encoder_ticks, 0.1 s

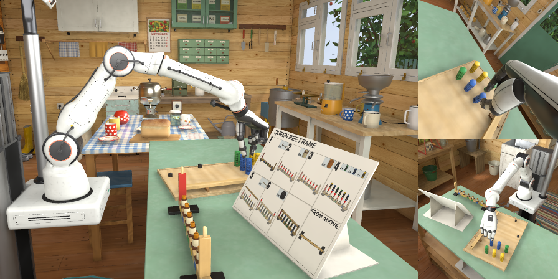R joints -3 28 82 16 46 -60, 765 116 107, 0 0 -100, 84 55 0, 10, tips 21 44 176, 22 90 178, 9 62 106, -14 57 94, -30 56 84. Torso joints 397. Base. Camera 386 -1229 486, 15 96 -23, 99 -15 1
2015,2372,2984,2230,2571,1371,10,21,44,176,22,90,178,9,62,106,-14,57,94,-30,56,84,397,0,0,2048

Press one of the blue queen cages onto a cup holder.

2014,2387,2988,2247,2550,1363,21,22,38,176,22,96,178,9,62,105,-14,58,93,-30,56,84,397,0,0,2048
